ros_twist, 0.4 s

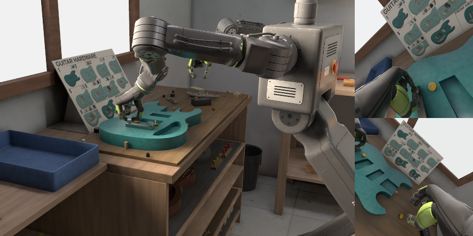R 482 -177 185, 0 1 -100, 96 29 0, 27, tips 15 26 124, 24 68 125, 6 68 125, -10 40 66, -21 39 60. L 535 218 72, -1 0 -100, -94 -34 0, 5, tips 18 -32 106, 18 -61 108, 6 -44 64, -10 -41 57, -22 -42 52. Base. Camera -333 1240 496, 52 -80 -29, -84 -55 1

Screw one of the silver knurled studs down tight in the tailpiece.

right_twist: {linear: {x: 0.000, y: 0.001, z: 0.000}, angular: {x: 0.00, y: 0.00, z: 0.00}}
right_gripper: {position: 0.027}
right_thumb: {thumb_x: 0.000, thumb_y: 0.000, thumb_z: 0.000}
right_index: {index_x: 0.000, index_y: 0.000, index_z: 0.000}
right_middle: {middle_x: 0.000, middle_y: 0.000, middle_z: 0.000}
right_ring: {ring_x: 0.000, ring_y: 0.000, ring_z: 0.000}
right_little: {little_x: 0.000, little_y: 0.000, little_z: 0.000}
left_twist: {linear: {x: 0.001, y: 0.001, z: -0.001}, angular: {x: 0.01, y: 0.00, z: -1.58}}
left_gripper: {position: 0.000}
left_thumb: {thumb_x: 0.000, thumb_y: 0.000, thumb_z: 0.000}
left_index: {index_x: 0.000, index_y: 0.000, index_z: 0.000}
left_middle: {middle_x: 0.000, middle_y: -0.002, middle_z: -0.003}
left_ring: {ring_x: 0.000, ring_y: -0.003, ring_z: -0.003}
left_little: {little_x: 0.000, little_y: 0.000, little_z: 0.000}
cmd_vel: {linear: {x: 0.000, y: 0.000}, angular: {z: 0.000}}
